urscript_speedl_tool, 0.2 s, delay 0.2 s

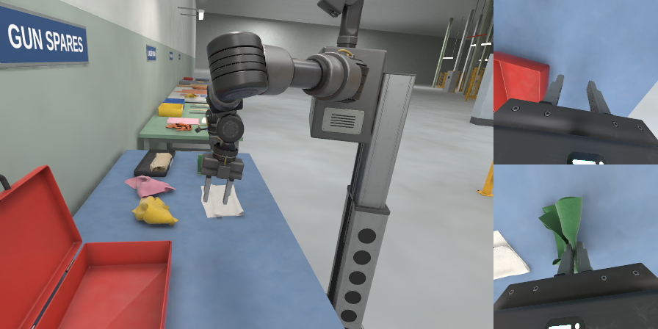R -138 469 1494, 0 100 -3, -11 3 99, 8. L -61 368 782, -14 99 -2, 98 14 17, 45. Base. Camera 1351, 2 32 95, 100 -7 0

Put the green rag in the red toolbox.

speedl(in_tool([0.009, -0.080, -0.120, -0.04, 0.01, -0.19]), a=5) # right
rq_move(243) # right
speedl(in_tool([0.000, 0.000, 0.000, 0.00, 0.00, 0.00]), a=5) # left
rq_move(152) # left
set_base([0.000, 0.000, 0.00])
